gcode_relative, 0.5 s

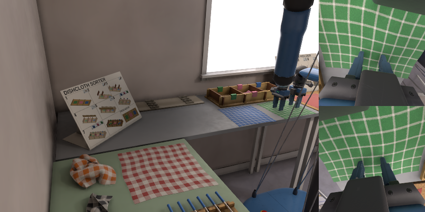R 362 -230 19, 0 0 -100, 100 1 0, 42. L 359 -92 20, 0 1 -100, -100 -1 0, 40. Base. Camera -765 1124 629, 87 -32 -38, -34 -94 0

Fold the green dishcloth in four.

T1 G91 G1 X0.3 Y-0.4 Z-3.3
T2 G91 G1 X0.1 Y0.1 Z-4.1
